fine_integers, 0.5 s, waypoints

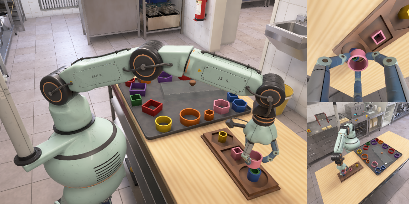R -662 -296 93, -3 -2 -100, -13 -99 2, 44, tips 0 -29 146, 26 15 146, -26 15 146. Base. Camera -838 340 705, 58 -59 -56, -72 -70 -1
-66208,-29632,9331,31145,-2071,-460,4375,0,-2924,14599,2608,1473,14613,-2636,1520,14573,0,0,0

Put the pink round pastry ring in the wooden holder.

-67930,-28721,8900,31174,-2090,-651,2899,0,-1772,14174,1035,597,13978,-1128,687,13959,6,-2,4
